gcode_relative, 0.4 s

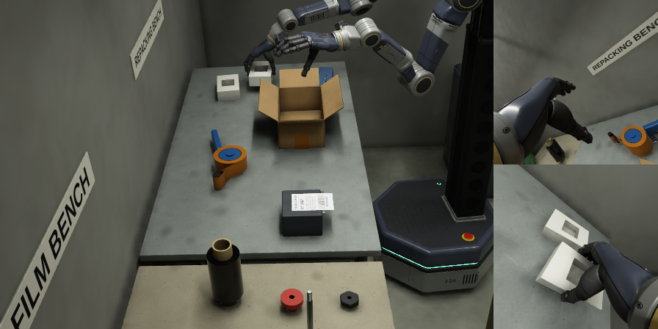R 679 -257 61, 0 0 -100, 99 -17 0, 84, tips 15 -3 125, 21 96 125, 4 97 125, -13 96 121, -28 96 107. L 616 326 361, 72 11 -69, -68 -11 -73, 96, tips 15 12 123, 21 -106 124, 4 -106 125, -13 -107 122, -28 -104 102. Base. Camera 781 1964 1113, 0 -83 -56, -100 6 -8

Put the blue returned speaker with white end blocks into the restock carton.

T1 G91 G1 X-4.1 Y7.6 Z5.3 A-0.1 B0.0 C15.1 S69.3
T1 M100 (little) 0.0 1.7 -1.9
